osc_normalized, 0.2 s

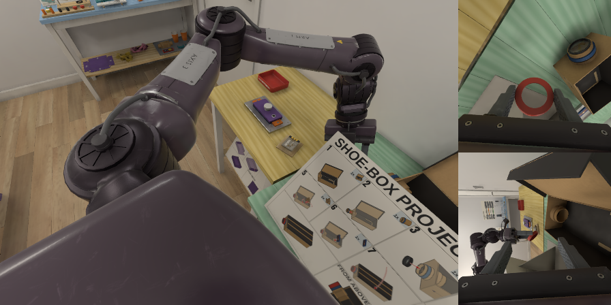R 599 -213 990, 20 90 -40, 0 -40 -91, 76. L 553 112 877, -5 -45 -89, 44 -81 39, 62. Base. Head 54 54. Camera 99 58 1347, 34 48 -81, 81 -59 0

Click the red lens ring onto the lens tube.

[0.089, 0.182, 0.054, -0.199, -0.361, 0.211, -0.39, 0.071, -0.043, -0.061, -0.233, 0.164, 0.340, 0.04, 0.000, 0.000, 0.000, 0.000, 0.000]
